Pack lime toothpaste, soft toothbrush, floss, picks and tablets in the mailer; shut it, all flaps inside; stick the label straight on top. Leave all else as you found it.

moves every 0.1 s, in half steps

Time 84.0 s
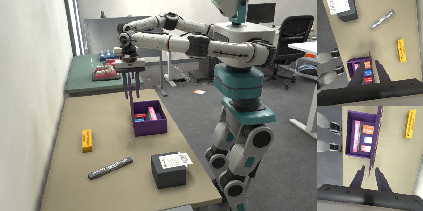C524 R455615605500600500401500485038e515544649 L466616533501600500401500485040e534551503

R500526500 L500526500e500504496
R500512498 L500512500
hold
R500500500 L500500500
R500500500500500500461 L500500500502500500460
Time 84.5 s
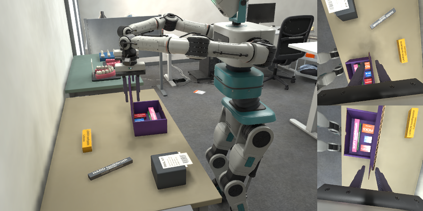C524 R455618605500600500401500485038e515545650 L466618533500600500401500485040e534552502

hold
L500500500500500500500
hold
hold
hold
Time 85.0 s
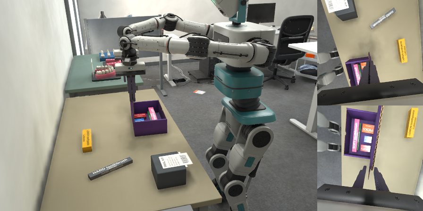C524 R455618605500600500401500485017e515545650 L466618533500600500401500485002e534552502

hold
hold
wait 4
R498498500
hold
hold
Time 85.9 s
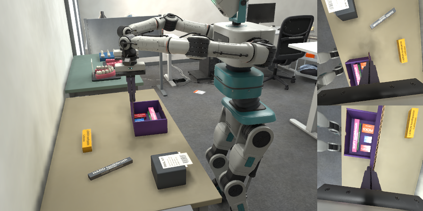C524 R455618605500600500401500485001e515545649 L466618533500600500401500485002e534552502

hold
R502498502500508500500 L502500500500492500500
R504498502500518500500 L506500503500484500500
R506498501500526500500 L508500503500474500500
R508500501500534500500 L510500503500468500500
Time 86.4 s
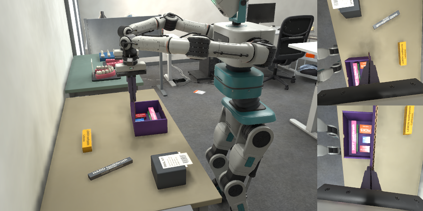C524 R455618605500600500400500497001e515545650 L467618533500600500404500473002e534551501

R508500501500536500500 L510500503500464500500
R508500501500536500500 L509500505500464500500
R508500499500538500500 L508500505500464500500
R508500499500538498500 L508500505500464500500e502490498
R508500497500538498500 L507500507500462500500
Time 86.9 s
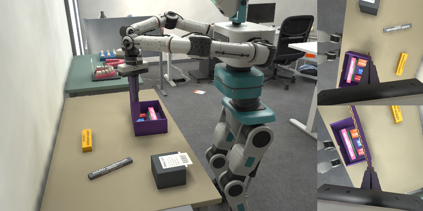C524 R458618604500600500404500528001e516543652 L469618534500600500416500445002e535550499

R508500497500538500500 L507500507500462500500
R508500497500536500500 L507502507500464500500
R509500495500536500500 L505502509500464500500
R509500495500538498500 L505502509500464500500
R509500495500536498500 L505502509500464500500
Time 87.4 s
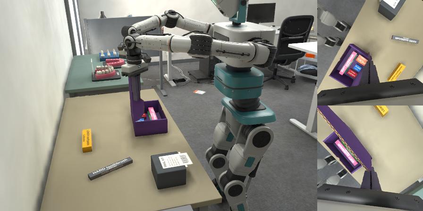C524 R460618603500600500422500562001e516541653 L471618536500600500444500417002e535549499

R507500495500536498500 L505502511500462500500
R507500493500536498500e503488490 L503502510500462500500e502492504
R507502493500536498500 L503502510500464500500e502490504
R507502493500538500500 L503502510500464500500e499494506
R505502491500538498500 L501502510500464500500
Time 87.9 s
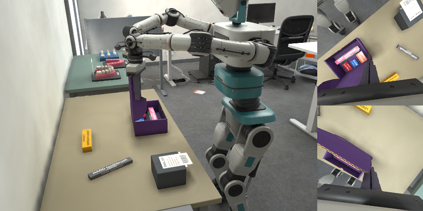C524 R462618601499600500448500585001e517538651 L472618539500600500476500403002e536548499

R505502491500536498500 L501502510500464500500
R505502491500536498500 L501502510500464500500
R505502491500536498500 L501502512500464500500
R505502491500534500500 L501504512500466502500
R507504493500530502500 L503504510500468504500
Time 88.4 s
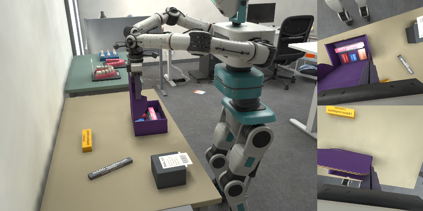C524 R463618599499600500480500598001e518537649 L472618541500600500511500401002e535547501

R513506495497524510500 L511506509499476512500e512482479
R520508498496516518500e513480546 L519510508498484520500e522474464
R528514503495508526500e520476557 L527514507497492528500
R534518506494502532500e524474557 L532518506494498532500
R536520506494500534500e520488555 L534520506494502536500
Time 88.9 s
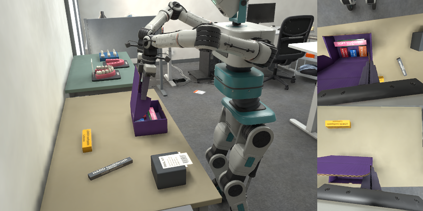C524 R469620599477597497493502600001e523530661 L478620543478598496524502403002e542541491

R534524506494500534500e513504550 L534522506494502536500
R532526506494500532500e503518541 L530526505494500534500
R530528505494500532500e494534536 L530526505494500534500
R528530505494500532500e487544525 L528530505494500534500
R528532505497500530500e485538510 L528530505496500532500
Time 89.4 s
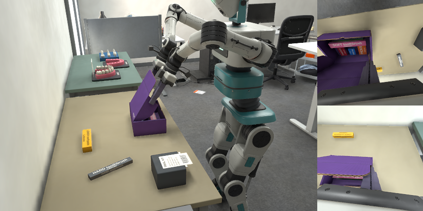C524 R477626600447584492492505600001e523536672 L486626545448585491523504403002e545538487

R526534503497500528500 L528532505497500530500
R524534503495500526514 L526532505497500528500
R520530502496500520500 L520528504498500522500
R514524502498500514500 L513522506498500514500
R506512501 L508512503500500504500
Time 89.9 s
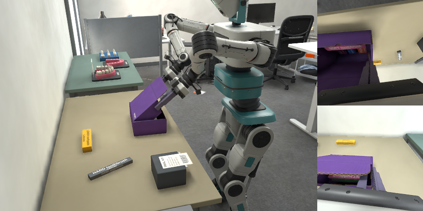C524 R484634601424564488490507599015e518548668 L492634545424564487522506403002e538548493

L504506502502502500500
L502502502502502498500
R500500500500500500500 L502502502
hold
R500500500
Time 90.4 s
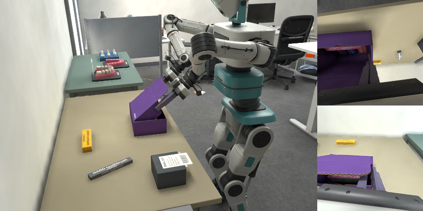C524 R484635601424564488490507599015e518548668 L492635545424563487522507403002e538549493

hold
hold
R514490504500500496500
R528482505501500490500e509472507
R535478508502500484500
R533478512504500480500
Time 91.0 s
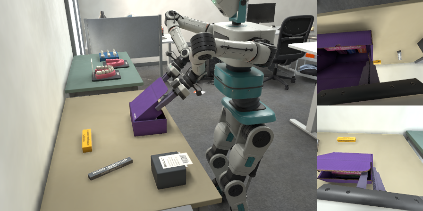C524 R490631602430571489490506599015e520543670 L492635545424563487522507403002e538549493

R519484528504500484500
R505482547503500488500e536500576
R503458559504498484500
R510430555504498478500
R519410530507498475500
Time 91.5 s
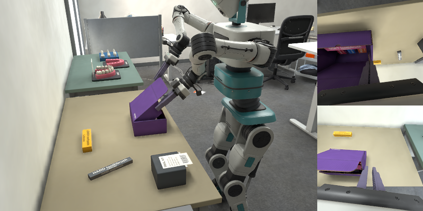C524 R492621614441580490490505599015e533537690 L492635546424563487522506403002e538549493

R524408503507496471524
R522428466508496467500e508444467
R517454436508496465500
R512482409508496465500
R509502398508496467500
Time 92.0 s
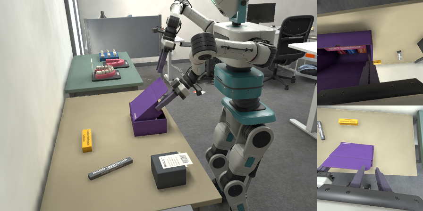C524 R497604599472596495487501599039e533525678 L493635546424564487522506403002e538549493

R508512394508496469500
R507518402505496470500 L502502502502502498514
R505530434502498480500
R501538470501500492500e486514464
R499524492498500498500
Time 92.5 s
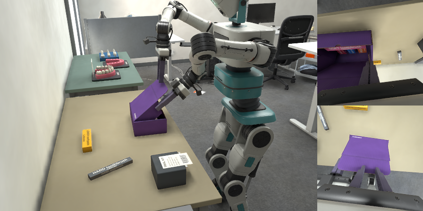C524 R499612581492600499485499599039e522529654 L492635546424564488521507403002e538549493

hold
R500500502
hold
hold
hold
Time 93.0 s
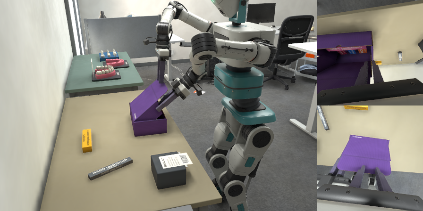C524 R499612581492600498485500599039e522529654 L493635546424564489521507402016e538549493

hold
hold
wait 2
L496500498
hold
hold
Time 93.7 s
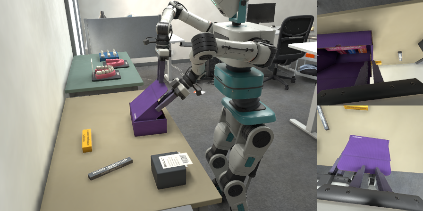C524 R499612581492600498485500599039e522529654 L492635546424564489521507402016e538549492

hold
L514490502500500496500
L528482505501500490500
L534478504502500484500e515468494
L536480500502500482500
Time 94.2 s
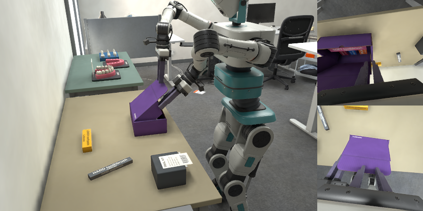C524 R499612581492600498485500599039e522529654 L497632546429570489521506403016e540544491

L529486479501504488500
R502502500 L515492455500510496500
R506510501500498500500 L499492439502520500500e578512396
R514522504 L485488440504528502500e604534377
R522536504502498500500 L470484460504534504500e600542401
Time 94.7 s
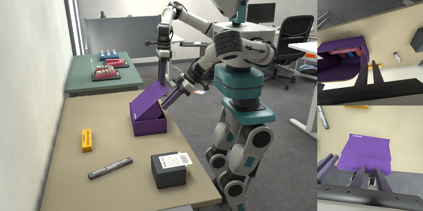C524 R500614582491600498484501599039e522530655 L500628535431573501507508401016e558545469

R527548507 L459484487502536504500e574536436
R529558509500498500500 L451488511502538504500e540520470
R527562509 L448494528502538504540e511510491
R523564507 L449504545502536504540e483506508
R520564504 L451514559502536502540
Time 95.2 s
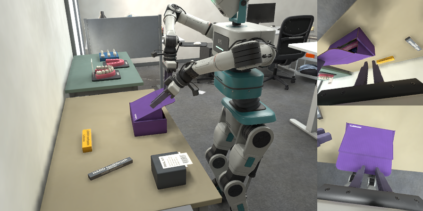C524 R508629583491600498483500598039e519534654 L487626539434570526472509404026e566550461

R516564504 L454522573504538502540
R514558504 L454530583504538504540
R510546503 L454534589504538504540
R506534503 L455534592502538502540e424482582
R502516500 L458536590502538502540e424466604
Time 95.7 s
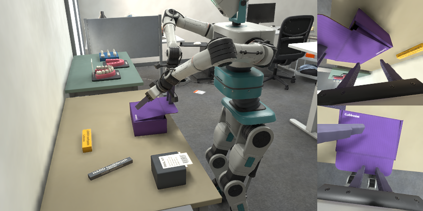C524 R511643584491600498482500598039e517540651 L473634562446567551439511421087e548549477

R502504500 L458534586504536504527e428464625
L464526570504530502500e444474619
L470514553502522502500e464492589
L489512529500512500500e483502544
Le495504511
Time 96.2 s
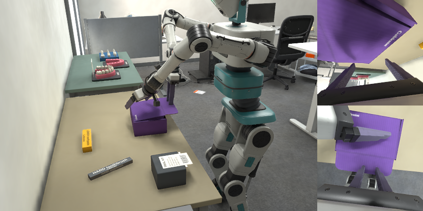C524 R511644584491600498483500598039e516540651 L465640579459565564421511439114e535544503

hold
hold
R500502500
hold
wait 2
L500506504
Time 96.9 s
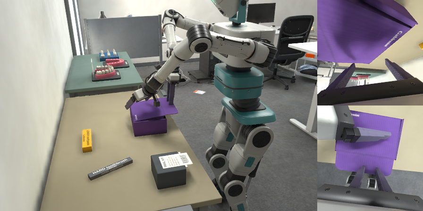C524 R511644584491600499483500598039e516540651 L465640579459565564422511439114e535544503

L499514508
L501522512
R500502500 L505528513
R504512500 L507524507
R508526503 L510516503
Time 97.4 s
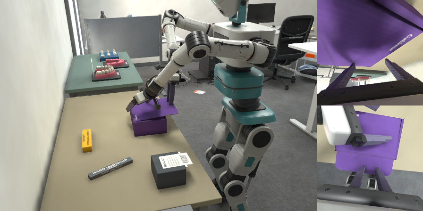C524 R511645584491600499483500598039e516541651 L466646581459565564422511439114e534550502

R512542503 L508512501
R514554504
R514562504
R514566504
R506558503 L498504498499500492500e496486522
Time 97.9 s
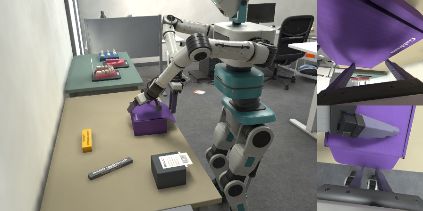C524 R514658585490600499482500598039e514548647 L467647582459564565422511439114e534551501

R502540502 L496498500502500482500e494478534
R492520499 L496494500503502476500e495488526
R480502496 L496494498503500470500e494500521
R469484492 L496490498504500466500e494506519
R457472491 L500490500506500464500e492516519
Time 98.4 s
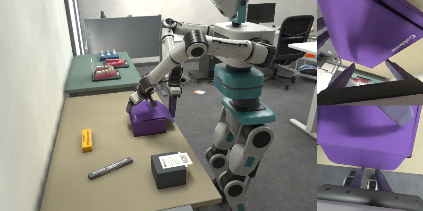C524 R512663585492600499482499598039e513551646 L465645581475570567426532440115e533550508

R455462491 L500490502506500462500e489526525
R459454491 L502492502506500460500e487540529
R464448494 L502492504506500464500e489548525
R470446495 L504494504507500471500e492550521
R468452494 L506498505506500481500
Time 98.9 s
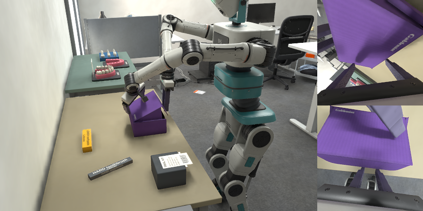C524 R504651583492600499482500598039e514546649 L463642580498571570440556442115e530560515

R460462494 L508500505503500490500
R458476493
R464488494
R473490493 L508508505
L508512505e500514496
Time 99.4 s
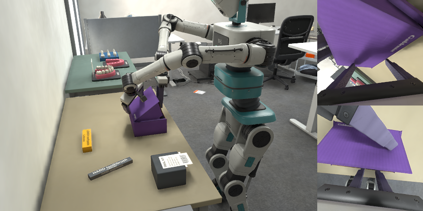C524 R496647582492600499482499598039e514546649 L463641580500570571443559442115e529562516

R494492497 L508518505
R500494498 L508530505
R502494500 L508538505
R500494500 L508540505e500534504
R500494500e504490502 L508536503
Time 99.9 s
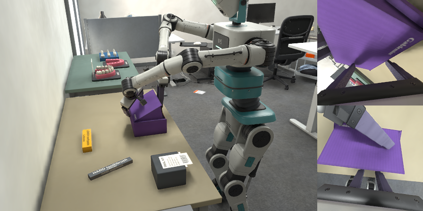C524 R497646582492600499482500598039e515546649 L463647580500570572443559443115e529569516

R500496500 L508526505
R506492501 L508520505
R518488502
R522466504 L504500502
R522438504 L498480502e500496496
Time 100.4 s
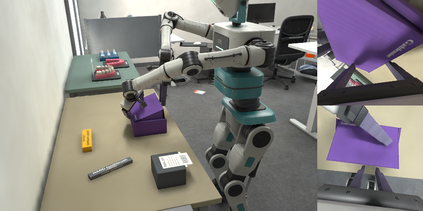C524 R501643583491600498482500598039e516542650 L463649580500570571443559443115e529571516

R496430500 L492450495e502484484
R455440491 L490424483e503466474
R443480488 L493430469e508464463
R459530491 L505452456502498498460e512468451
R482560498 L521470438506492497460e523464424
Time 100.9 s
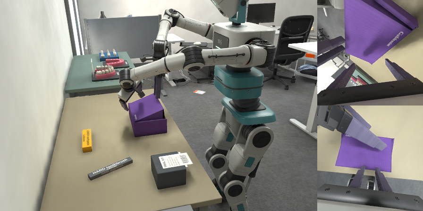C524 R493634581492600499483500598039e516541650 L462634574500570571444559442114e531563507

R502568500 L535476421513486495460
R506560501 L546484413517480494500
R502546500 L552494411519476490460
R500532500 L554498413519474490475
R500524500 L554500413519474490500
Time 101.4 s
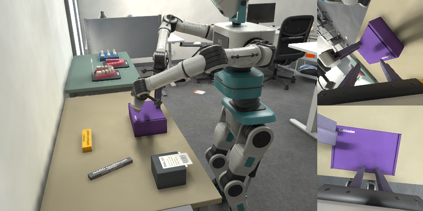C524 R494648581491600498482500598039e514547648 L475630550488559580460571442074e547557476

R500518500 L554498413521474490500
L554498413521474490500
L552500411521474490500
L550500411521472490470
L550500411519472490500e602528451
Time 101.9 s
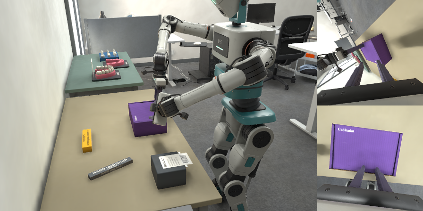C524 R494649581491600498482500598039e514548648 L489629526470544585481584450039e573562456

R498508500 L552500411519474490500
L552500409521474490500
L550500409521474490500
L550500409521474490500
L550500409521474490500
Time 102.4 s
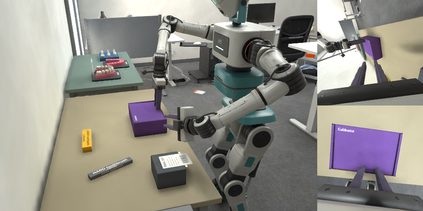C524 R494649581492600499482500598039e514548648 L504629500451531582501594465030e600568448

L551502407519474490500
L549502407519472490500
L551502407521472490500
L551502407521474490500
L551502407519474490500
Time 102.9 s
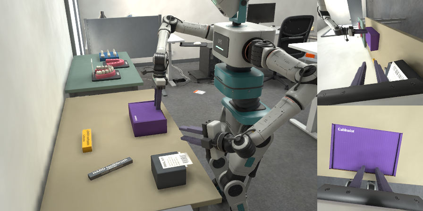C524 R494649581492600499482500598039e514548648 L519629474433521571516598487030e619569449

L551502407519472492500e536490504
L546502417519474492500e524488503
L536502432515480494500
L521502458508488497500
L506502485
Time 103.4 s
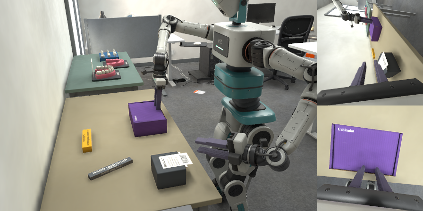C524 R494649581492600499482500598039e514548648 L530629454421516559523597505030e625567450

L498502498
hold
hold
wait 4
R498498500 L496510502
R498486500 L496522502
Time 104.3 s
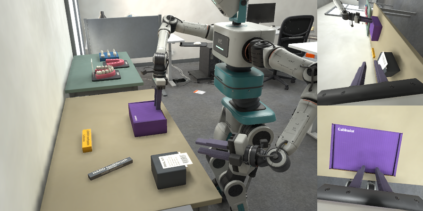C524 R494649581492600499482500598039e514548648 L530629453420516558523597505030e624567450

R500466500 L496540502
R502452500 L497554506
R500458500 L491562507
R498472500 L487564511e444532498
R500488500e504490500 L478548518e464530500
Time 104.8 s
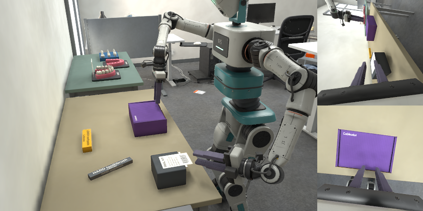C524 R493640581491600498483500598039e516543650 L528643455421516559523597505030e610573448

L471528521
L476514519
L480506514
L489502507
hold
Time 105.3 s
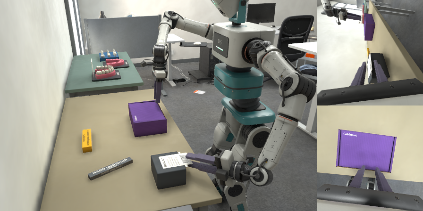C524 R493639581491600499483500598039e516542649 L522649460420516558523597505030e606576449

hold
L500500500500500498470
hold
hold
hold
